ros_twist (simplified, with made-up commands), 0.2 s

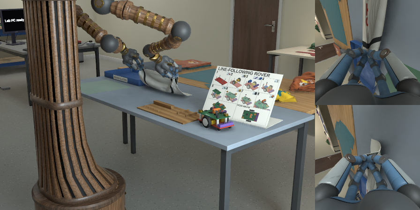R 658 -188 938, 76 0 -65, -46 71 -54, 6, tips 0 -12 179, 11 0 178, -1 13 177, -11 3 177. L 656 191 939, 71 0 -71, -50 -71 -50, 3, tips 0 13 179, 13 0 178, 0 -10 178, -10 -2 178. Base. Camera -1117 -2145 1467, 62 74 -27, 77 -64 -1

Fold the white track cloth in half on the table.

right_twist: {linear: {x: -0.086, y: 0.002, z: -0.064}, angular: {x: 0.01, y: 0.05, z: 0.00}}
right_gripper: {position: 0.000}
right_thumb: {thumb_x: 0.000, thumb_y: 0.000, thumb_z: 0.000}
right_index: {index_x: 0.000, index_y: 0.000, index_z: 0.000}
right_middle: {middle_x: 0.000, middle_y: 0.000, middle_z: 0.000}
right_ring: {ring_x: 0.000, ring_y: 0.000, ring_z: 0.000}
left_twist: {linear: {x: -0.088, y: -0.001, z: -0.067}, angular: {x: 0.00, y: 0.04, z: 0.00}}
left_gripper: {position: 0.000}
left_thumb: {thumb_x: 0.000, thumb_y: 0.000, thumb_z: 0.000}
left_index: {index_x: 0.000, index_y: 0.000, index_z: 0.000}
left_middle: {middle_x: 0.000, middle_y: 0.000, middle_z: 0.000}
left_ring: {ring_x: 0.000, ring_y: 0.000, ring_z: 0.000}
cmd_vel: {linear: {x: 0.000, y: 0.000}, angular: {z: 0.00}}
